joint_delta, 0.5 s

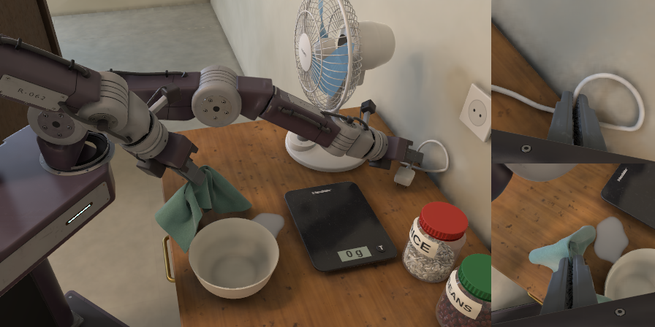R joints -54 23 103 25 26 -58, 317 243 146, 15 51 -85, 99 -1 17, 4. L joints 32 78 40 -82 20 123, 632 655 39, 49 71 -50, 85 -29 43, 5. Torso joints 572. Camera 729 -243 711, -40 65 -65, 85 53 0

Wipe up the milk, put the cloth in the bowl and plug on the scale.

R511579371428558527502 L500499503496499504495
